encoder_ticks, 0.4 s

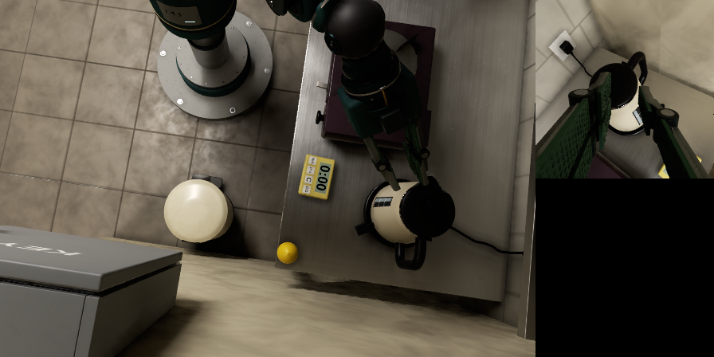R joints -46 3 118 -2 43 19, 613 599 353, 52 51 -69, 54 -82 -21, 36. Torso joints 176. Camera 751 362 1136, -11 -1 -99, -15 99 0
1522,2082,3388,2028,2541,2262,36,176

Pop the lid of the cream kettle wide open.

1502,2116,3400,2054,2538,2355,36,176
